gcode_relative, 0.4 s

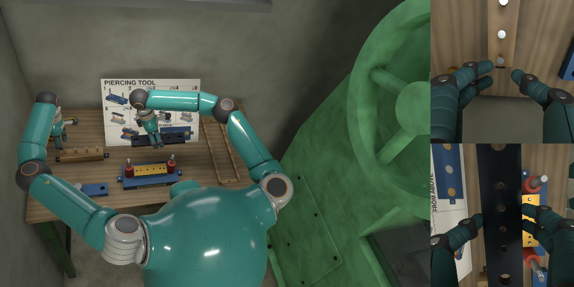R 464 5 177, -5 -30 -95, -99 16 1, 44, tips 0 -31 145, 12 30 146, -12 30 146. L 582 360 118, 1 -2 -100, -99 15 -2, 23, tips 0 20 146, 12 -19 147, -12 -19 147. Base. Camera -326 287 1216, 52 -37 -77, -38 -91 18

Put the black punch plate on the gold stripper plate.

T1 G91 G1 X-3.0 Y30.9 Z-6.4 A0.0 B0.0 C0.0 S29.0
T2 G91 G1 X0.0 Y0.0 Z0.0 A0.0 B0.0 C0.0 S23.1
